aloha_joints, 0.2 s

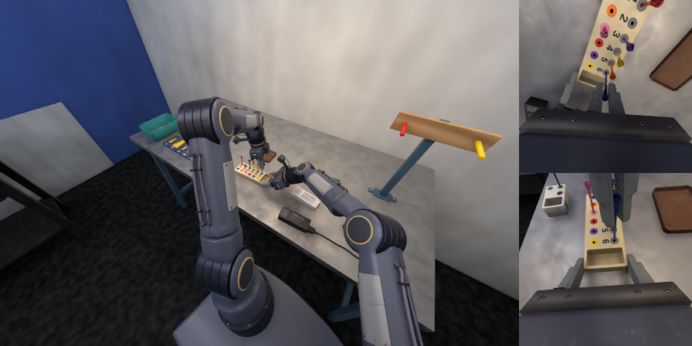R joints -40 86 14 42 22 42 103, 445 408 882, -15 75 -64, 98 20 0, 70. L joints 23 23 -10 84 -3 62 -91, 454 452 946, 9 -15 -98, 85 52 1, 9. Torso joints 488. Camera 31 59 1502, 49 48 -73, 70 -72 0
[0.409, 0.409, -0.176, 1.472, -0.058, 1.075, -1.581, 0.08, -0.691, 1.500, 0.237, 0.736, 0.392, 0.735, 1.806, 0.63, 0.488]

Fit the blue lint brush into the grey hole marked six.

[0.413, 0.417, -0.175, 1.476, -0.056, 1.063, -1.584, 0.06, -0.691, 1.500, 0.238, 0.736, 0.393, 0.736, 1.806, 0.58, 0.488]
